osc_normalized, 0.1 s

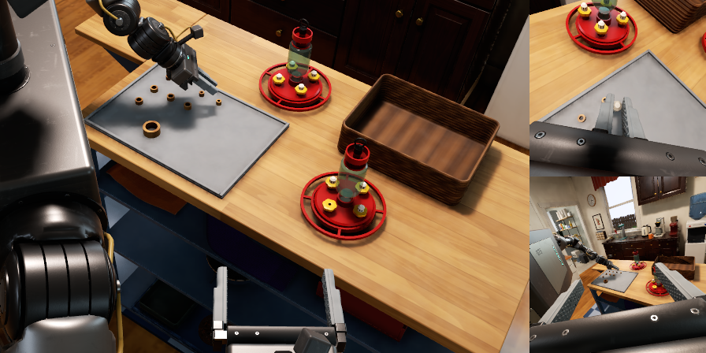R 301 -304 1377, 30 95 -7, 95 -30 -1, 110. L 470 510 963, 69 -14 -71, -20 -98 0, 13. Camera 117 -651 1985, 28 61 -74, 94 -33 7

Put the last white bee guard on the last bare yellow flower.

[0.000, 0.000, 0.000, 0.000, 0.000, 0.000, -1.00, 0.073, -0.154, 0.013, 0.003, 0.000, 0.030, 1.00]
